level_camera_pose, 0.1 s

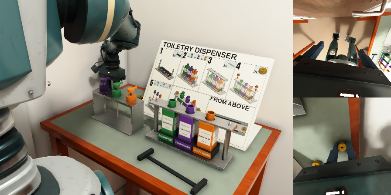R -145 479 1073, -2 100 1, -83 -2 56, 26. L -478 121 523, 0 100 0, 79 0 61, 110. Base. Camera 1257, 0 42 91, 100 -1 0
R464620518498600501417498556026 L380530381500600500579500561110 B500500500

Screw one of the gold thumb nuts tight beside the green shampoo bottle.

R464616518498600501417498556021
